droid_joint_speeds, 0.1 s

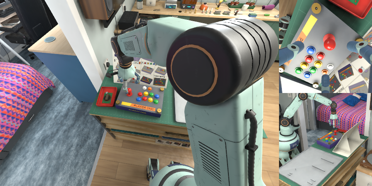R joints -38 28 86 -5 60 40, 426 337 180, 0 0 -100, 100 1 0, 87, tips 0 -52 147, 45 26 147, -44 26 146. Torso joints 284. Base. Camera 43 220 673, 56 7 -83, 13 -99 0

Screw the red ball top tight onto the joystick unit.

[-0.10, -0.34, 0.22, -0.01, 0.13, 0.09, 0.38, 0.000, 0.000, 0.000, 0.000, 0.000, 0.000, 0.000, 0.000, 0.000, 0.000, 0.000, 0.000, 0.00]
